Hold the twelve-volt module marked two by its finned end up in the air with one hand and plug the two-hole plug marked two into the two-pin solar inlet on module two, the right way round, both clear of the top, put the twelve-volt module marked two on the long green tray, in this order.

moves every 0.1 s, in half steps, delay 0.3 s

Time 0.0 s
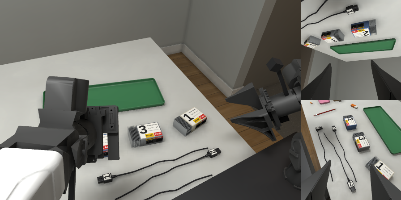C543 R553620370417556501502502600075 L477620336509565576401512502075

hold
R500502500504496500500 L498502502500502500500
R498504498508492497500 L496504504500506502500
R498508498518484497500 L495508508498510502500
R500512496530476494500 L493510513496516504500
R500518496540466493500 L489514519496524506500
R502522494547456491500 L484518525497530508500
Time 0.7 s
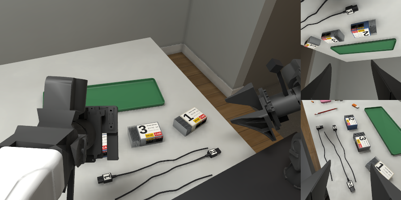C543 R553620369417556500499499600075 L476621336510565575401511504075

R504526494551450490500 L478526532495536508500
R506526494554448492500 L472530534495540508500
R506528494554448492500 L471534536495544510500
R504528496552448494500 L471536536495544510500
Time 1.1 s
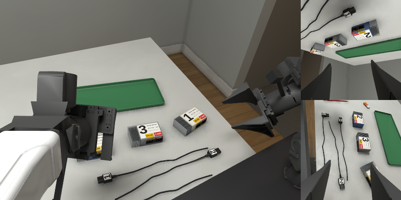C543 R553623368420560495476475594075 L474624340519568571402508519075

R504530498552446494500 L469538536495546508500
R506532498552446494500 L469538536495546508500
R508532499550444496500 L469538536495546508500
R508530501550444496500 L467540536493546509500
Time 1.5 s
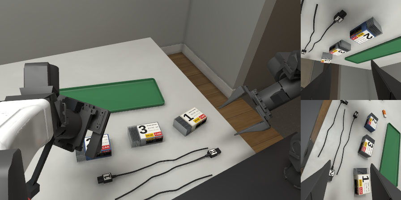C543 R554629366426566489443447563075 L468631348534573560412502548075

R508530503548444499500 L469542536493546509500
R506530504548444499500 L471542536493544509500
R506530504546442499500 L472542534493544509500
R504524504538452499500 L472540534495544508500
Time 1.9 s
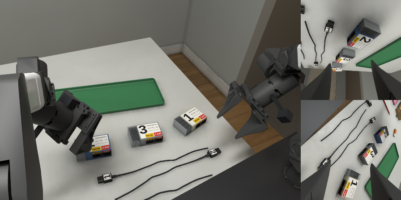C543 R555633366431571486428435526075 L462637354544576547427499569075

R502514504522472500500 L478532528496536506500
hold
L496506504498508500500
hold
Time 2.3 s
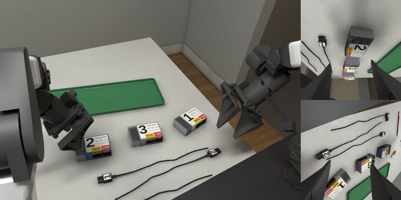C543 R556638366436575483427434483075 L456646361550581530451498587075

hold
R500502504504498498463
R501504508506492500500
R497508514510486501500 L500504500500502500500
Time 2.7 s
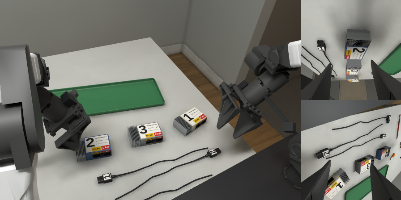C543 R556638366436575483427434482075 L456646362551581528454499589075

R495514520518474503500 L500506502500504500500
R492518527524462504500 L498508504500506502500
R490524533530448504500 L498510504500506502500
R489530537536440505500 L496512506500508502500
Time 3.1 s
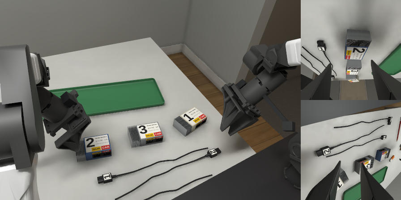C543 R556639367437576482429435475038 L456647362551581527454499589075

R490532535539436507500 L497516508500510502500
R492530531539436507500 L497518508500510502500
R496530522539436507500 L495520508500512504500
R499528516541436507500 L495522510500512504500
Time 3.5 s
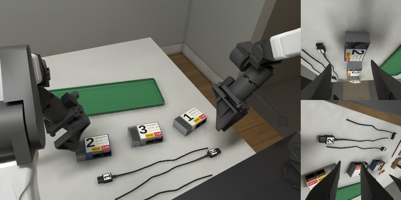C543 R554644374442578476449442437038 L456649363552582525459498591075

R503526508541436507500 L497522510500512504500
R506526500538436505500 L497520508500512502500
R511526491538436505500 L496518506500512502500
R513524485539436507500 L498516506500510504500
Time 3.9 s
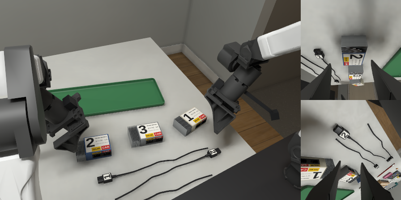C543 R553649376448581473479457412038 L455652365552582522465497594075

R513522481537440507500 L498514506500508504500
R513518483530448506500 L498512504500508502500
R511514487522462502500 L498510502
R509510489516474503500 L498506502500504502500
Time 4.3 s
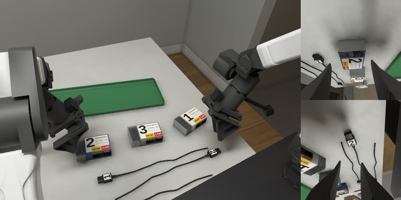C543 R555653374456586474519480404038 L455655367552583519471496596075

R504506496510486501500
hold
R500500502
hold
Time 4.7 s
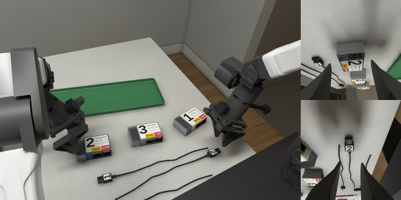C543 R557656371460588475541493409038 L455656367552583518474495596075

R502502500 L500504500
R498512496500500500500 L502512500500502500500
R493522492 L506520502
R489538489498500500500 L510534503
R485548485 L516542503500502500500
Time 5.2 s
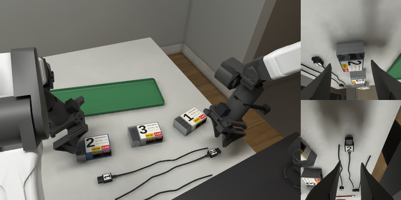C543 R557656371460588476542494409038 L455656367552583518474496596075

R485550485498500500500 L516544503
R487544487 L516538503
R491532493 L512530503
R494522496 L508522501
